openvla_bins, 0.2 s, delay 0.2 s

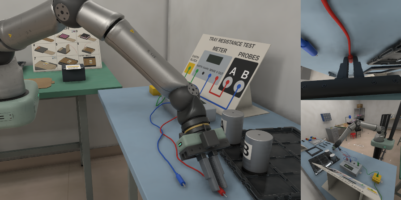R 150 188 625, 29 88 -39, 91 -13 38, 11. Camera 1192, 0 -95 -32

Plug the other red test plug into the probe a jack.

128 120 127 131 130 129 1
